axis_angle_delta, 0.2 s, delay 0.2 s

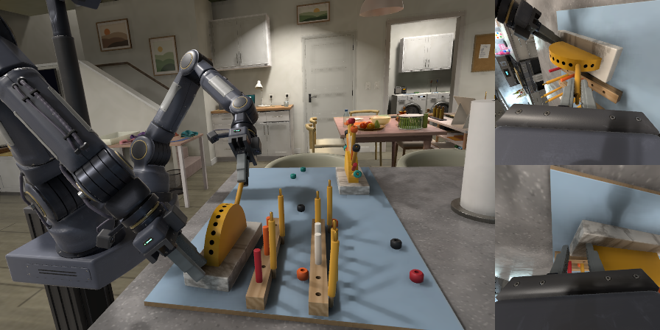R 433 -314 56, 55 17 -82, -29 96 0, 30. L 468 -83 147, 11 -74 -66, 6 67 -74, 11. Base. Camera 648 -763 361, -23 94 -25, 97 22 -7

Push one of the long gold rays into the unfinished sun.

right position: -0.5 -0.3 0.4; rotation: -0.58 0.64 0.51 0.1; gripper: 3.0
left position: 0.0 -0.1 -0.2; rotation: 0.31 0.95 0.04 0.1; gripper: 3.0
